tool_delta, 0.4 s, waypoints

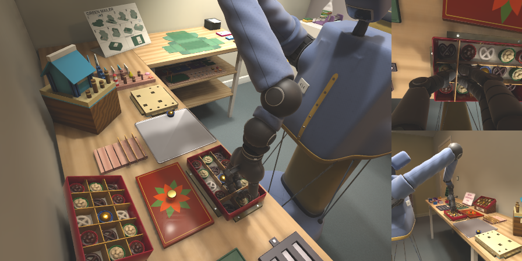R 168 621 440, -2 100 6, -53 -7 85, 5, tips 0 -14 176, 15 13 178, -15 13 178. Base. Camera 674, 3 65 76, 100 -5 0

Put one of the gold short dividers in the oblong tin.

R499500480504500500501t500499500i500501500m500501500 B500500500
